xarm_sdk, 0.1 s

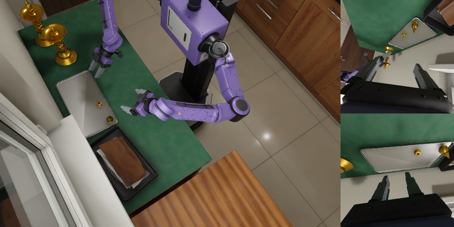R 587 -76 148, 64 5 -77, -8 100 -1, 44. L 534 214 259, 29 -76 -58, 93 36 0, 93. Base. Camera 752 721 1335, -28 -30 -91, -83 56 7
right.set_servo_cartesian([586.8, -75.9, 147.9, -179.6, 39.8, -175.1])
right.set_gripper_position(397)
left.set_servo_cartesian([533.6, 214.4, 259.1, -179.8, 54.6, 111.3])
left.set_gripper_position(844)
base.move(0.0, 0.0, 0.0)

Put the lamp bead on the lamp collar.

right.set_servo_cartesian([601.4, -23.5, 111.8, -180.2, 39.9, -172.0])
left.set_servo_cartesian([533.9, 214.8, 258.9, -179.7, 54.6, 111.3])
base.move(0.1, 0.0, 0.0)
